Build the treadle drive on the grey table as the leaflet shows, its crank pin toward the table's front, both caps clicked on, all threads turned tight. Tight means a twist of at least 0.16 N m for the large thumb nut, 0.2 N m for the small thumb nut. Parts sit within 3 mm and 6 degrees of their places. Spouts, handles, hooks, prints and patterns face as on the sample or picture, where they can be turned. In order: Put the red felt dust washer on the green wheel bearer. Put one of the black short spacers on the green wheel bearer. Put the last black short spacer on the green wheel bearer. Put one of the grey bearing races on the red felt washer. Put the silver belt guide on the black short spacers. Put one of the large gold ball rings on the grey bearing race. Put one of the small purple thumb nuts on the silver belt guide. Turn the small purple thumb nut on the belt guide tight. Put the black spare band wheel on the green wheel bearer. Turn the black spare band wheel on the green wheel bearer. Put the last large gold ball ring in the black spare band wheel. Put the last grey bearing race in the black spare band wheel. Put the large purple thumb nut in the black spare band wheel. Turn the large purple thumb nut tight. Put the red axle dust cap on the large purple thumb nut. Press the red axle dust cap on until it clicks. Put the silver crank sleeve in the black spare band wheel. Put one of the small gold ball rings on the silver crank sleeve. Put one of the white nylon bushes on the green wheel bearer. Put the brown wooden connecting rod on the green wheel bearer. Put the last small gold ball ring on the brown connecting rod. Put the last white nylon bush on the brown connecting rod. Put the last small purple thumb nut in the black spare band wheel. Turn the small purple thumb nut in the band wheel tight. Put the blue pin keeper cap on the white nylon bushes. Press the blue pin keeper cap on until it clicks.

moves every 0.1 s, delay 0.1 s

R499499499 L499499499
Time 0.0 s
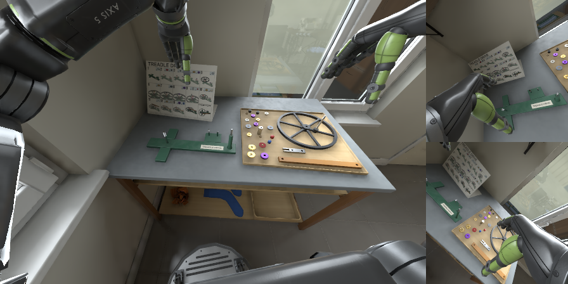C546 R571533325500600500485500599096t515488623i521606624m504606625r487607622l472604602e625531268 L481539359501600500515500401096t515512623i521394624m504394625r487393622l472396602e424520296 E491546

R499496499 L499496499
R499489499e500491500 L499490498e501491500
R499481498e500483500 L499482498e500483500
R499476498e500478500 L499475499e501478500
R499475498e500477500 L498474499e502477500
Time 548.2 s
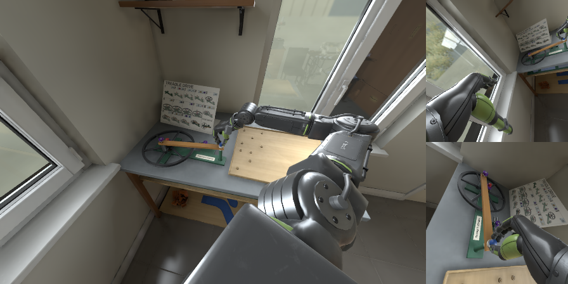C542 R508616379500600500422500562011t515534625i523560625m507560626r490541565l479539558e592561325 L420528210490596525535527410096t515512623i521394624m504394625r487393622l472396602e400546139 E452542

hold
hold
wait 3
R499492500t500502500m500499500
R499484500t501500500m500499500
R500475498t500494500i500505500m500505500e501504498
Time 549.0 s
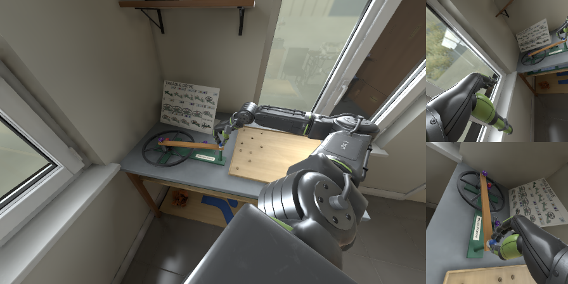C542 R508615379500600500422500562009t515535625i523559625m507559626r490541565l479539558e592561325 L420528210490596525535527410096t515512623i521394624m504394625r487393622l472396602e400546139 E452542

R500468496t500482500i500517501m500517500r500500501l500500501e501505498
R501463491t500475500i500523501m500525500e502505497
R503462485i500520500
R504466482499500500500t500488499
R503473481
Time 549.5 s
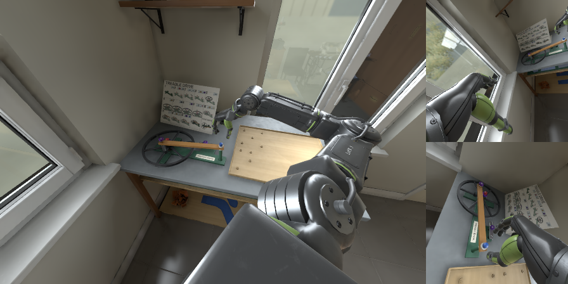C542 R510596374500600500422500562056t515511625i523582626m507583626r490541566l479539559e594563323 L420528210490596525535527410096t515512623i521394624m504394625r487393622l472396602e400545139 E452542

R502481485
R502488490
R501494496
R499498499
hold
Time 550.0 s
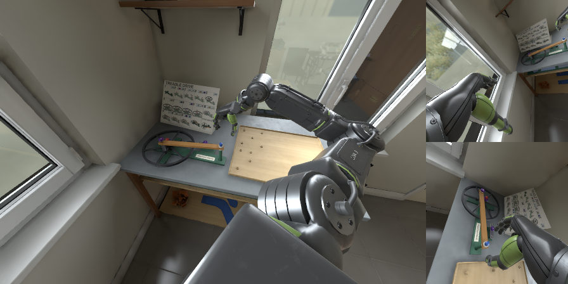C542 R511588368500600500422500562061t515509624i523584625m507584626r490541566l479539559e595564322 L420528210490596525535527410096t515512623i521394624m504394625r487393622l472396602e400545139 E452542

hold
hold
hold
hold
hold
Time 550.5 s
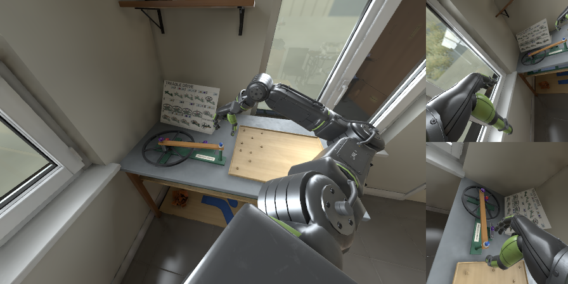C542 R511588368500600500422500562061t515509624i523584625m507584626r490541566l479539559e595564322 L420528210490596525535527410096t515512623i521394624m504394625r487393622l472396602e400545139 E452542

hold
hold
hold
hold
hold
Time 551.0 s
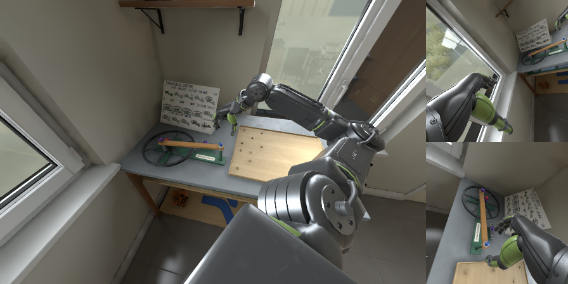C542 R511588368500600500422500562061t515509624i523584625m507584626r490541566l479539559e595564322 L420528210490596525535527410096t515512623i521394624m504394625r487393622l472396602e400545139 E452542

done
